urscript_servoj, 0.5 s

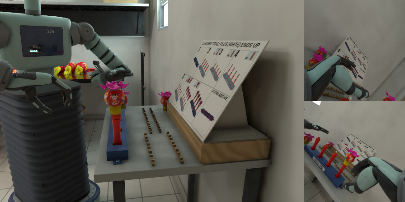R joints 92 60 -108 55 -12 69 75, 622 -247 958, -2 45 -89, 47 79 39, 30, tips 13 18 105, 18 60 105, 4 61 105. L joints 21 46 -54 130 96 77 -23, 455 127 970, 74 -66 13, -65 -75 -10, 67, tips 13 1 105, 18 -79 105, 4 -79 105. Torso joints 229. Base. Camera 1096 -492 1107, -58 76 -28, 79 61 0
servoj([1.6007, 1.0534, -1.8811, 0.9610, -0.2057, 1.1975, 1.3037]) # right
rq_move(159) # right
set_thumb([0.013, 0.018, 0.105]) # right
set_index([0.018, 0.060, 0.105]) # right
set_middle([0.004, 0.061, 0.105]) # right
servoj([0.3743, 0.8064, -0.9477, 2.2605, 1.6746, 1.3456, -0.3965]) # left
rq_move(42) # left
set_thumb([0.013, 0.001, 0.105]) # left
set_index([0.018, -0.079, 0.105]) # left
set_middle([0.004, -0.079, 0.105]) # left
set_torso([0.229])
set_base([0.000, 0.000, 0.0000])

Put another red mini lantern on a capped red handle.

servoj([1.5993, 1.0504, -1.8813, 0.9560, -0.2061, 1.1993, 1.3032]) # right
set_thumb([0.013, 0.017, 0.105]) # right
set_middle([0.004, 0.060, 0.105]) # right
servoj([0.0674, 1.2248, -1.0103, 2.3323, 1.4442, 1.2682, -0.0204]) # left
rq_move(40) # left
set_thumb([0.012, 0.001, 0.104]) # left
set_middle([0.004, -0.080, 0.105]) # left
set_base([0.000, 0.000, -0.0001])
